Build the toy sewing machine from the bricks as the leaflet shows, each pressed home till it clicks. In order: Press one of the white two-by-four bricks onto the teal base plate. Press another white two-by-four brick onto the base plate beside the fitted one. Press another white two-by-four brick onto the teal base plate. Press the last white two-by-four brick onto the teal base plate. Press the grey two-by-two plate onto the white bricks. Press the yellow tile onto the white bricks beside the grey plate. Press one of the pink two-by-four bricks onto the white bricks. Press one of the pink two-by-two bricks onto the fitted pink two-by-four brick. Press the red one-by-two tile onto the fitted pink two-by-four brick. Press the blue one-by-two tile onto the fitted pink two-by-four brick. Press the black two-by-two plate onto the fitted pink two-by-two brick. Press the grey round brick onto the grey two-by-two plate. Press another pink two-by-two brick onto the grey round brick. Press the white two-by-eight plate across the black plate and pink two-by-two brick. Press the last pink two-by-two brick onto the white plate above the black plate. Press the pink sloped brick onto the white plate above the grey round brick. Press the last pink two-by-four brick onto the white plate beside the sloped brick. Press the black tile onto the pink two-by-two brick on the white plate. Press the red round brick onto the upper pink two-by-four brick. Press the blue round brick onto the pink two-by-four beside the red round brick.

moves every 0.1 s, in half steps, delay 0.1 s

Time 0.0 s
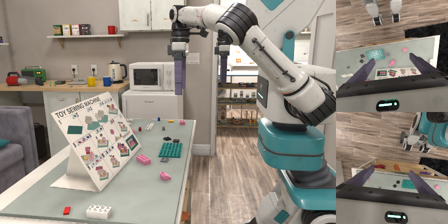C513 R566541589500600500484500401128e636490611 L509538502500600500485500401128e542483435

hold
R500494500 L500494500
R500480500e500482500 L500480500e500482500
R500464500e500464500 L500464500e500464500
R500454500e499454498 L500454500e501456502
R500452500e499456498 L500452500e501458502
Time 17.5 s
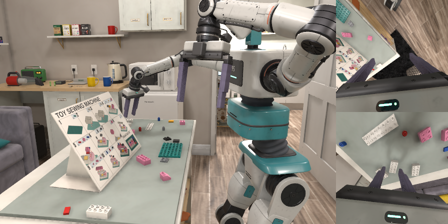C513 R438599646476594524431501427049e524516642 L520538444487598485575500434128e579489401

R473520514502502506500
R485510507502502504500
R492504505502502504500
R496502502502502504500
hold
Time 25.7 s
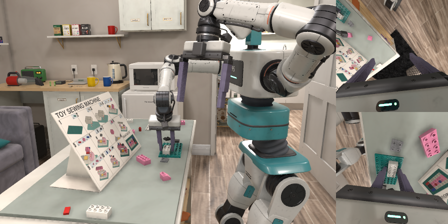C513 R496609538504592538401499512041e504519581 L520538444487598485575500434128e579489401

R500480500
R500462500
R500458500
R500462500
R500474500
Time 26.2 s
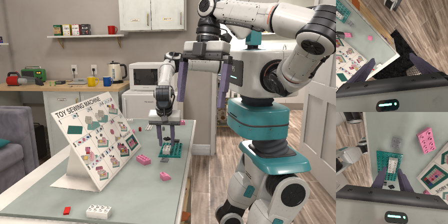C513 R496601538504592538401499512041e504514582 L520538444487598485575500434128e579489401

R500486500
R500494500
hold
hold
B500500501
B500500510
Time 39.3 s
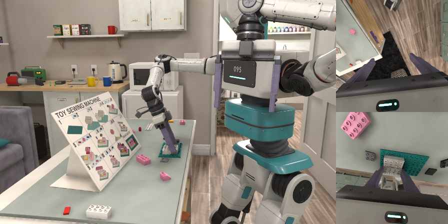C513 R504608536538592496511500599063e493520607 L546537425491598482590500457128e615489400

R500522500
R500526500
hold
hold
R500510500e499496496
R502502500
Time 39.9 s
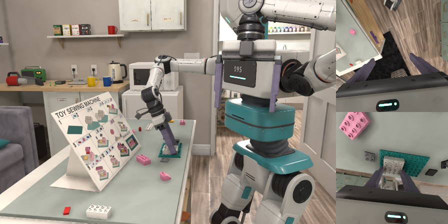C513 R504609536539592496511500599063e493520607 L546538425491598482590500457128e615489400

R502500500
hold
R500500500
hold
R500500500500500500510
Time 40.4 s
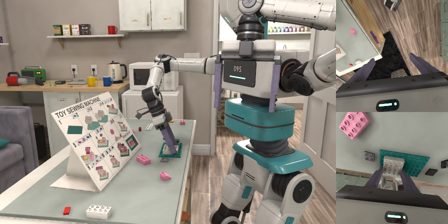C513 R505609536538592496511500599063e493519607 L546538425491598482590500457128e615489400

hold
hold
hold
R498496500
R498476500
R497454505500496500476
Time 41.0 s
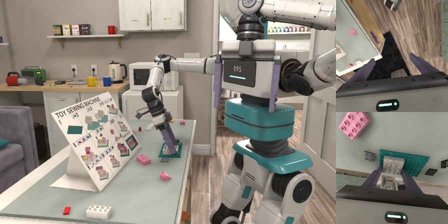C513 R504608536538592496511500599073e493518608 L546538425491598482590500457128e615489400

R483442533500480500500
R467444565500462500500
R452458586500450498500
R446470597502444498500
R443480601502440500500
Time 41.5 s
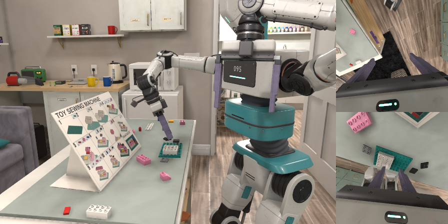C513 R495594553537592509476500597049e496514615 L546538425491598482590500457128e615489400

R439488600502436500500e512490521
R435494599502434500500e512494521
R431500599502430500500e512498521
R426506595502426500500e512500521
R420510592502424500500e512502521
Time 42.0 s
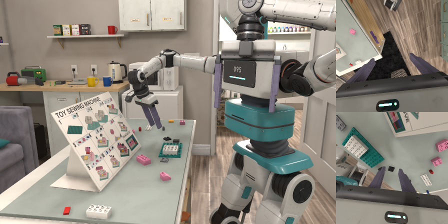C513 R479592577527592527428500569049e500513622 L546538425491598482590500457128e615490400

R416512585502422500500e512502521
R413514580502420500500e514504523
R409516576500420502500e517502526
R406516573500422502500e517506526
R402512570502424502500
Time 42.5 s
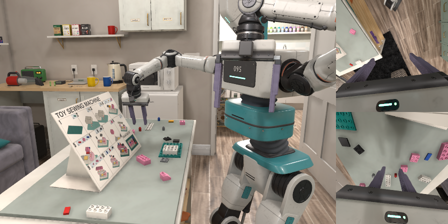C513 R456596600502592538400500504049e504514628 L546538425491598482590500457128e615490400

R403512568502424502500
R405514567500428502500
R406512563500432502500
R409512559500434502500
R418512555500438502500
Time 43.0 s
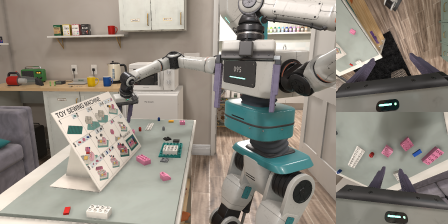C513 R428599619476592530423500437049e508517634 L546538425491598482590500457128e615490400

R432510544502442502500
R447510530502446502500
R464510517500460502500
R480510510500476502500
R491506504500488502500
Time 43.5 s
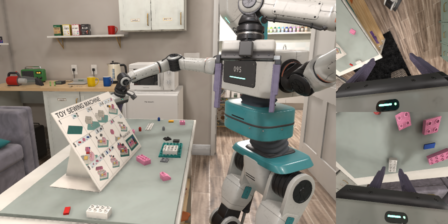C513 R416602627465592518454500411049e509520635 L546538425491598482590500457128e615490400

hold
hold
hold
hold
R500522500
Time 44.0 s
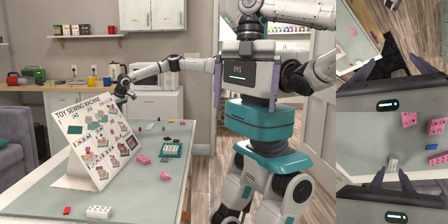C513 R416603628465592517456500410049e510520636 L546538425491598482590500457128e615489400

R500540500
R500538500
R500524500
R500512498500498498500
R500506498
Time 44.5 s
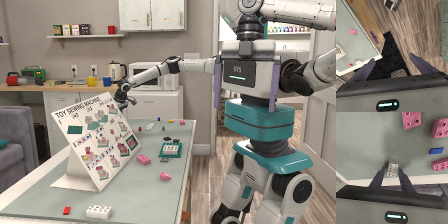C513 R416610628465592517456500410049e508523634 L546538425491598482590500457128e615489400

R498502500500500500500
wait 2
R500500500500500500460
R500500500500500500460
R500500500500500500460
R500500500500500500460
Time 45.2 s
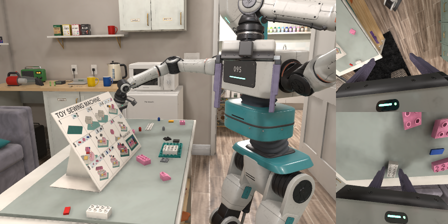C513 R416610627465592517456500410031e508523634 L546538425491598482590500457128e615489400

R500500500500500500490
R500500500500500500490
R500500500500500500490
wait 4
R509480494500506500500e505484503
R520462484500512500500
R542458462500520500500
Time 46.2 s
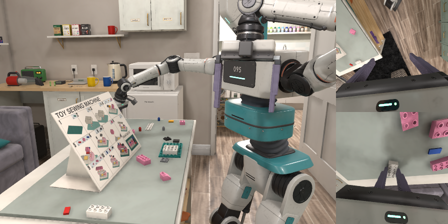C513 R419605625466592519451500413031e509520635 L546538425491598482590500457128e615490400

R566468444500526500500
R576474434500530500500
R582480429500532498500
R582484427500534498500
R582486427500534498500
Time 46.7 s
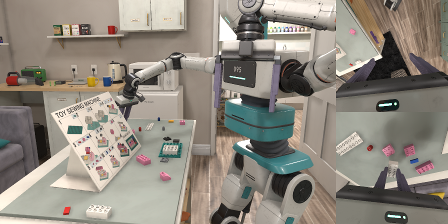C513 R438599608471592528430500428031e512517637 L546538425491598482590500457128e615489400

R584488425498536498500e478484475
R586490425498540498500
R586492425500540498500
R586494425500540498500
R584496425498540498500
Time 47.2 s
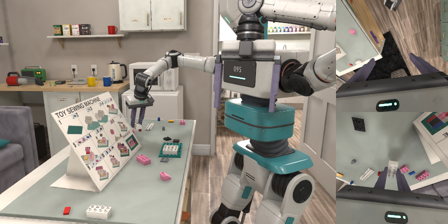C513 R460596588483592536410500457031e505514629 L546538425491598482590500457128e615489400

R584498425498540498500e464490444
R587500423500538498500e463488438
R587500423500534500500
R585504423498534500500
R582508427498532500500
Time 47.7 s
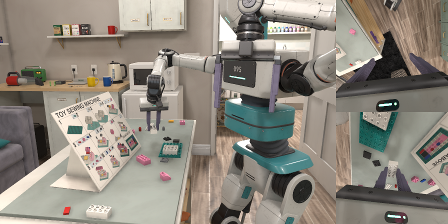C513 R484596568496592539400500490031e495513613 L546538425491598482590500457128e615489400

R575514431498530498500
R567522440498528498500
R542534462498520500500e488514459
R518542483500510500500
R505534497
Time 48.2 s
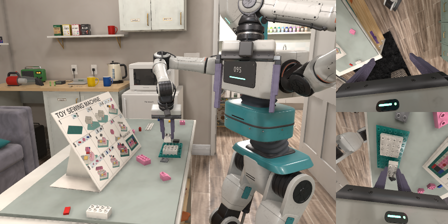C513 R498604555505592539401500511031e491516599 L546538425491598482590500457128e615490401

R500520500498502500500
R500510500
hold
hold
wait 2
R499502496
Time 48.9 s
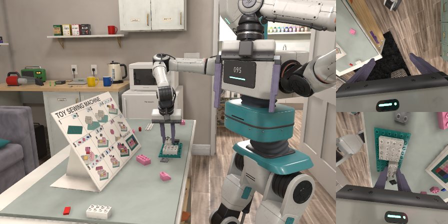C513 R498606555505592538401500511031e491518599 L546538425491598482590500457128e615490401

R497502493
R499504494
R499504496
R498504498
R500504500
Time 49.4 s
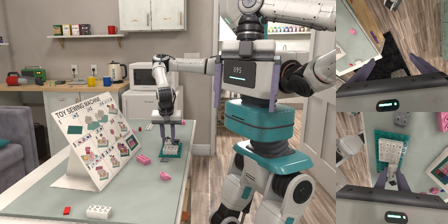C513 R497607554505592539401500511031e490519598 L546538425491598482590500457128e615490401

R500508500
R500510500
R500512500
R500518500
R500522500
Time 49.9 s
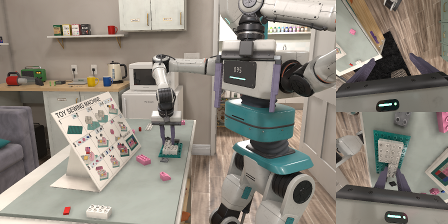C513 R498608554504592539401500511031e490519597 L546537425491598482590500457128e615490401

R500526500
R500524500
R500520500
R500510500
R500502500
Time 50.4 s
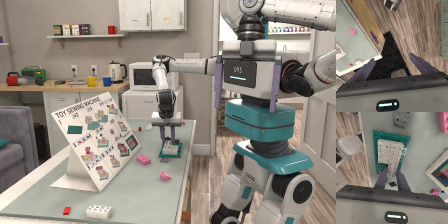C513 R498609554504592540401500512031e490520597 L547538425491598482590500457128e615490400

R500500500
hold
hold
hold
R500500500498500500510
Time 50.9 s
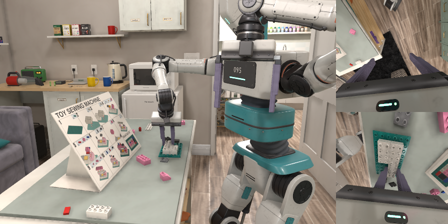C513 R497609554505592539401500511031e490520597 L546537425491598482590500457128e615490401

hold
hold
hold
hold
hold
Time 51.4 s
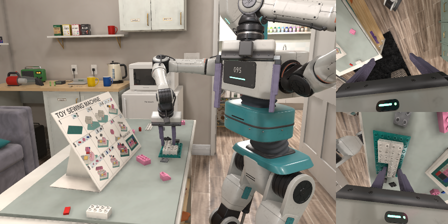C513 R498609554505592538401500511041e490520598 L546537425491598482590500457128e615490401

R502498500
R500476500
R498450502500498500500
R494424511498486502500
R490406520496472501500
R487398526496464499500e523444549
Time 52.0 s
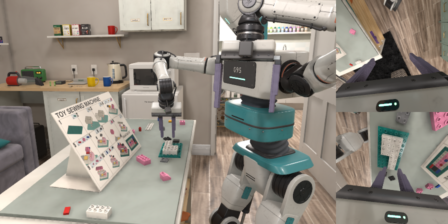C513 R496591557499593536400500497041e492512604 L546538425491598482590500457128e615490401

R486396530496462499500
R484396531496460499500
R483398533496456497500
R486398532495454497500e546456558
R486398532495452497500e554448556
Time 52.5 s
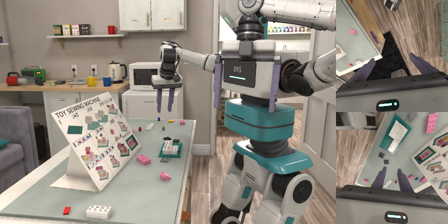C513 R492562565487595527409499458041e502500620 L546538425491598482590500457128e615490400

R486400530495450495500e553460551
R486408528497450495500e546474544
R487424524497452495500e539484538
R491440516497454495500e527496528
R494460511497456495500e518506522
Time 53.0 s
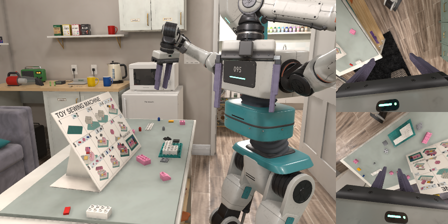C513 R489541571481597515437500422041e514494632 L546537425491598482590500457128e615490400

R495476505497458495500
R498488502499460494500
R500496498499462494500
R500500498498476498500
hold
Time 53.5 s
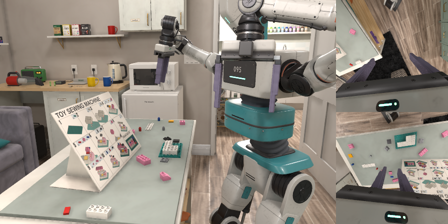C513 R488539571481598507463500407041e516497636 L546538425491598482590500457128e615490400

R500500500500498500500
hold
hold
B500500499
B500500492
B500500480
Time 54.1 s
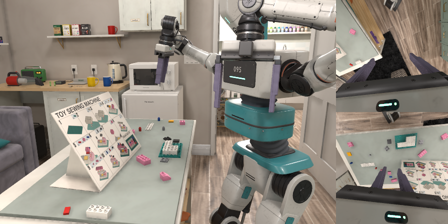C513 R489539572482598507463500407041e517497637 L545538425491598482590500456128e614490400

B500500465
R500500502 L498500502 B500500452
B500500441
R502500502 B500500434
R502500502500502500500 L500500502 B500500429
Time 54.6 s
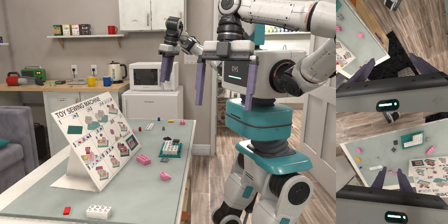C513 R499539593483598510446500416041e539497650 L526538438488598484580500440128e589489400

B500500427
B500500429
B500500434
B500500442
B500500452
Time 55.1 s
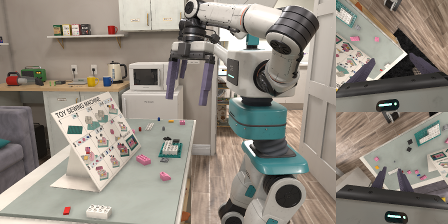C513 R518539616486598514426500433041e571497662 L505538460484598488562500422128e556489407

B500500465
R498500499 L499500498 B500500479
hold
L501500496
R499500498 L501500497
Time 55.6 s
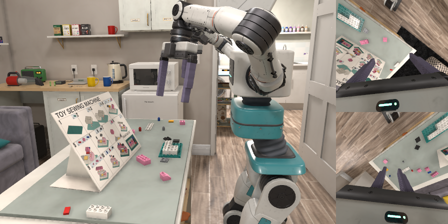C513 R524539622488598515421500438041e580497664 L500538466483598489556500417128e547489410

R499500498500498500500
R500500500
hold
hold
L486516490502494499460
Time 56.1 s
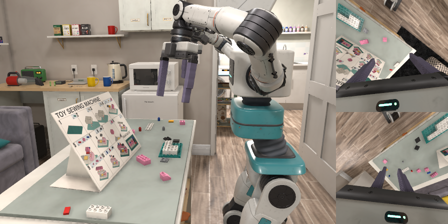C513 R524539622487598515422500437041e580497664 L500538466483598489556500417128e548490410

L471536476501488497460
L456556464503484497460
L445568457503484497500
L437574452503484497500
L437574452501482497464e487522498
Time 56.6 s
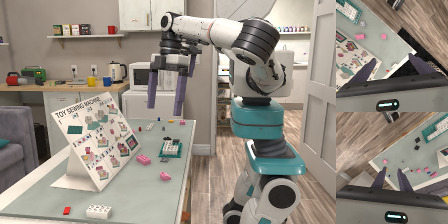C513 R524539622487598515422500438041e580497664 L490551458488599490566500425099e545498408

L437576452502482499500e485526499
L435576452504482499500e479532501
L435576452504480499500e475536502
L435574452504478499500e471532508
L435574452504478499500
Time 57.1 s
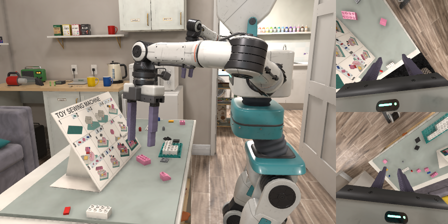C513 R524538622487598515422500438041e580497664 L471574443494599491580500440074e539505409

L436574454504478499500
L436576454504478501500
L436574454504480501500
L439568457504480501500
L443562462504480501500
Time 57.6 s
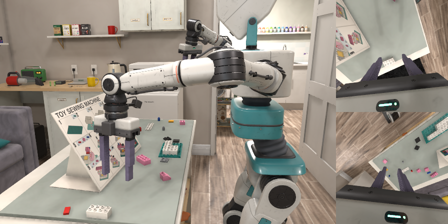C513 R524538622487598515422500438041e580497664 L455594430498600494590499457074e527512416

L452550472504482501500
L464538481504482501500
L477522489504482501500
L487512494504484501500
L493506498504486501500
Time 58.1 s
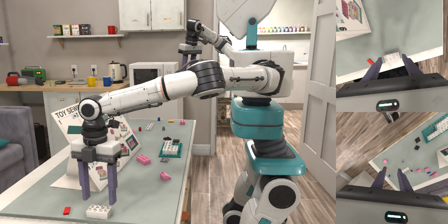C513 R524539622487598515422500438041e580497664 L447603425500600499596500473074e520518423

L496502499504486501500
L498500501
hold
hold
hold
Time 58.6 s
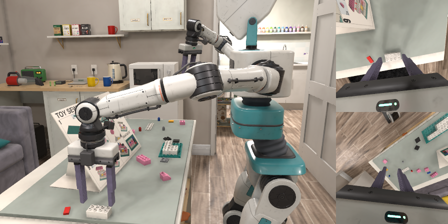C513 R524539622487598515422500438041e580497664 L446603425499600500598501479074e520518423

hold
L504512499499498498500
L506522498
L504520499
L501512497
L502506499
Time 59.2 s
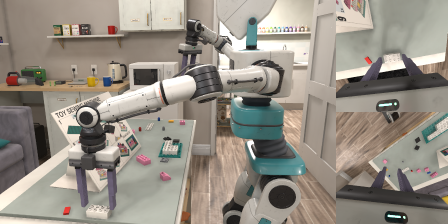C513 R524539622487598515422500438041e580497664 L447607425500600500598500480074e519520423

hold
L500500500
L500500500500500500460
L500500500500500500460
L500500500500500500460
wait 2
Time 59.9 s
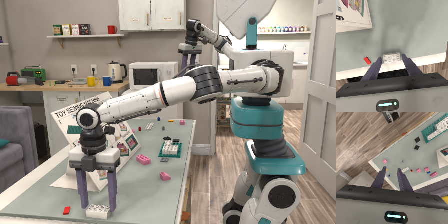C513 R524539622487598515422500438041e580497664 L447608425500600500598500480067e519520423

L500500500500500500460
L500500500500500500490
L500500500500500500490
L500500500500500500490
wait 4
L503482509500506500500
L510464524500512500500
L524460553500518500500e518468483
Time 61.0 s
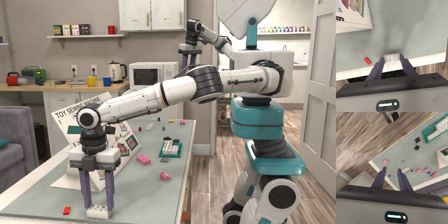C513 R524539622487598515422500438041e580497664 L447605426500600500597500477057e521518422

L537470578500522500500e519468483
L544478591500526500500e515470489
L547482594501526497500e511478494
L548484598501528497500
L547486600502530499500
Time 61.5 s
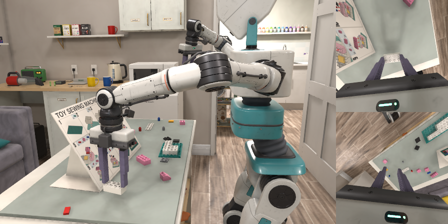C513 R524539622488598515422500438041e580497664 L458598448500600500590500456057e525511419

L545488601502532499500
L544490599499532498500
L546492596499534498500
L546492598502536499500e478486529
L548494598502536499500e474484536
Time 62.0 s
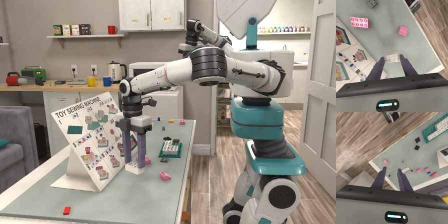C513 R524539622487598515422500438041e580497664 L470595475500600499572500431057e520507424

L546494598502536499500e472486541
L546494598502536499500e470486548
L546494598502536499500
L546496598502536499500
L546498598499534498500
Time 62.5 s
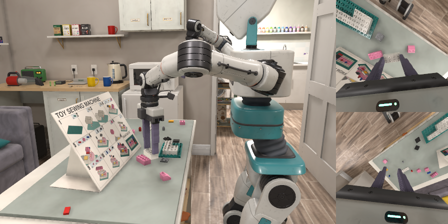C513 R524539622487598515422500438041e580497664 L484593505500600500541500409057e512504438

L546500598499534498500
L546500598502532499500e473492577
L546500598502530499500e478492579
L546502598502530499500e481498587
L546506598502528499500
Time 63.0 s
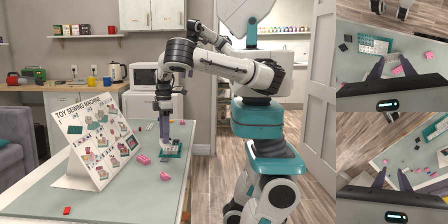C513 R524539622488598515422500438041e580497664 L497593531500600499512499401057e505503461

L544508597503526501500
L540514588501526502500
L536520574500524500500
L522530547502516499500
L509538520502508499500
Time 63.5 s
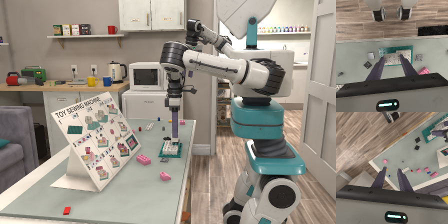C513 R524539622487598515422500438041e580497664 L507598552500600499490499400057e503507482

L501532504502504499500
L500522500
hold
hold
hold
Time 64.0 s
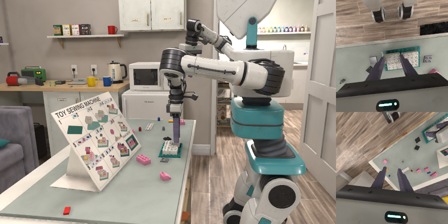C513 R524539622487598515422500438041e580497664 L507603553500600500489500401057e503510483

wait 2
L494502496
L490504491
L492506490
L496504495
L497504499
